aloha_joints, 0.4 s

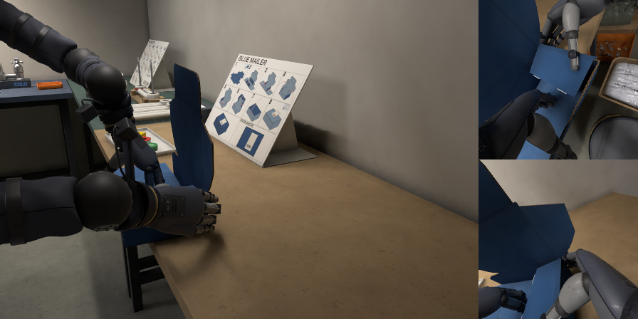R joints -25 38 12 106 89 -40 16, 429 -301 862, 20 84 -50, 95 -29 -12, 96, tips 22 -30 115, 24 112 122, 4 104 125, -12 106 122, -28 104 102. L joints 56 -6 -89 86 43 -84 59, 358 -167 838, -32 21 -92, -78 50 38, 96, tips 15 12 123, 21 -106 124, 4 -101 126, -13 -107 122, -28 -104 102. Torso joints 743. Base. Camera 248 -892 1170, 43 84 -34, 89 -45 1
[0.970, -0.111, -1.559, 1.496, 0.751, -1.468, 1.031, 1.00, 0.015, 0.012, 0.123, 0.021, -0.106, 0.124, 0.004, -0.101, 0.126, -0.013, -0.107, 0.122, -0.028, -0.104, 0.102, -0.428, 0.658, 0.213, 1.846, 1.560, -0.696, 0.285, 1.00, 0.022, -0.030, 0.115, 0.024, 0.112, 0.122, 0.004, 0.104, 0.125, -0.012, 0.106, 0.122, -0.028, 0.104, 0.102, 0.743, 0.000, 0.000, 0.000]

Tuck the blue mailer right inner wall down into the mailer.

[0.960, -0.116, -1.559, 1.453, 0.784, -1.471, 1.006, 1.00, 0.015, 0.012, 0.123, 0.021, -0.106, 0.124, 0.002, -0.118, 0.124, -0.012, -0.106, 0.122, -0.028, -0.104, 0.102, -0.452, 0.609, 0.217, 1.857, 1.548, -0.638, 0.194, 1.00, 0.016, -0.028, 0.116, 0.024, 0.108, 0.124, 0.004, 0.111, 0.125, -0.012, 0.107, 0.122, -0.029, 0.104, 0.102, 0.742, 0.000, 0.000, -0.001]
